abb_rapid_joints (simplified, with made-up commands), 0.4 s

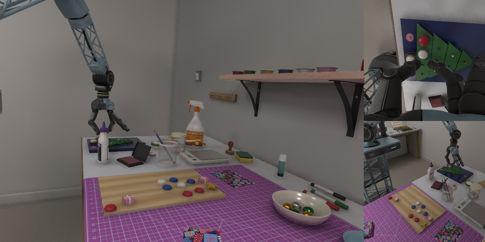R joints -49 49 -1 93 1 38 51, 539 539 82, 0 0 -100, 100 -6 0, 15, tips 0 -21 176, 30 121 160, 0 18 178, -30 125 157. Torso joints 519. Camera 329 -695 344, 48 86 -15, 88 -48 7
MoveAbsJ [-48.8,48.8,-0.7,93.1,0.9,38.3,51.1], v10, fine, tool0;
g_MoveTo 15.3;
Set_thumb [0.0,-20.6,175.8];
Set_index [30.3,121.1,160.3];
Set_middle [0.0,18.0,178.0];
Set_ring [-30.3,124.9,156.8];
Set_torso [519.5];

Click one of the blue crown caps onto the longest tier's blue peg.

MoveAbsJ [-43.9,40.7,-0.2,99.4,0.2,40.0,45.7], v300, fine, tool0;
g_MoveTo 14.8;
Set_thumb [0.0,-19.5,175.9];
Set_index [30.3,125.2,157.0];
Set_middle [0.0,18.8,178.4];
Set_ring [-30.3,124.8,156.5];
